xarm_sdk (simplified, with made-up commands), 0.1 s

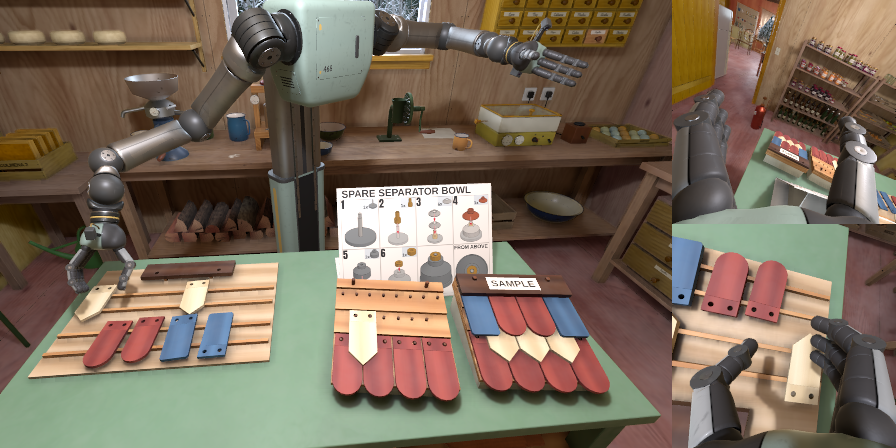R 82 -755 98, 48 -41 -77, -43 -88 20, 62, tips 0 -40 145, 23 39 147, 0 39 147, -23 39 147. L 625 264 543, 84 -54 -7, -50 -81 30, 126, tips 0 76 145, 23 -74 147, 0 -74 147, -23 -74 147. Base. Camera 902 -771 654, -60 59 -54, 70 72 0
right.set_servo_cartesian([81.6, -754.6, 98.1, 165.5, -36.9, -17.2])
right.set_gripper_position(416)
right.move_thumb(0.0, -40.5, 145.1)
right.move_index(23.0, 38.5, 146.5)
right.move_middle(0.0, 39.0, 146.8)
right.move_ring(-23.0, 39.1, 146.5)
left.set_servo_cartesian([625.5, 263.8, 542.5, 103.0, -71.9, 44.9])
left.set_gripper_position(850)
left.move_thumb(0.0, 75.7, 144.9)
left.move_index(23.0, -74.0, 146.5)
left.move_middle(0.0, -74.0, 146.5)
left.move_ring(-23.0, -74.0, 146.5)
base.move(0.0, 0.0, 0.0)

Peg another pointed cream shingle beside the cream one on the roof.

right.set_servo_cartesian([43.9, -775.1, 81.7, 165.2, -35.9, -16.5])
right.set_gripper_position(420)
right.move_thumb(0.0, -40.8, 145.1)
right.move_index(23.0, 38.4, 146.6)
right.move_middle(0.0, 39.2, 146.8)
right.move_ring(-23.0, 39.5, 147.0)
left.set_servo_cartesian([625.5, 264.0, 542.4, 103.0, -71.9, 45.0])
left.move_index(23.0, -74.1, 146.5)
left.move_middle(0.0, -74.1, 146.5)
left.move_ring(-23.0, -74.1, 146.5)
base.move(0.0, 0.2, 0.0)
